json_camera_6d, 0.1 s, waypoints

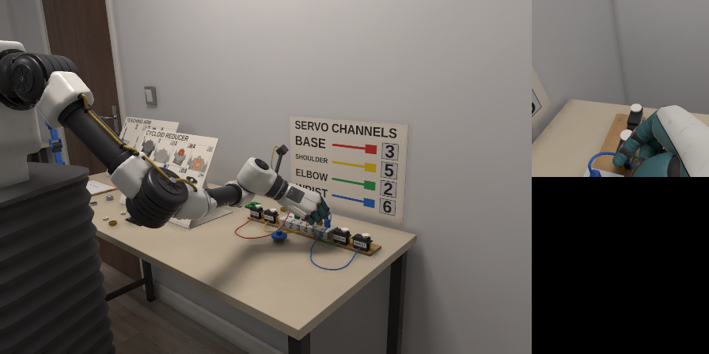R 150 103 1129, 49 55 68, 74 15 -65, 6, tips 15 32 124, 15 62 125, 7 44 72, -10 40 65, -21 39 59. Base. Camera 492, -4 -96 -27
{"arm": {"position": [0.150, 0.103, 1.129], "rotation": [0.458, -0.822, 0.338, 0.745, 0.148, -0.651], "gripper": 0.006, "thumb": [0.015, 0.032, 0.124], "index": [0.015, 0.062, 0.125], "middle": [0.007, 0.044, 0.072], "ring": [-0.010, 0.040, 0.065], "little": [-0.021, 0.039, 0.059]}, "base": [0.000, 0.000, 0.000]}

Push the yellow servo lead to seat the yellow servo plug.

{"arm": {"position": [0.129, 0.088, 1.119], "rotation": [0.460, -0.822, 0.335, 0.744, 0.151, -0.651], "gripper": 0.013, "thumb": [0.015, 0.027, 0.124], "index": [0.015, 0.067, 0.125], "middle": [0.007, 0.044, 0.072], "ring": [-0.010, 0.040, 0.065], "little": [-0.021, 0.039, 0.059]}, "base": [0.000, 0.000, 0.000]}
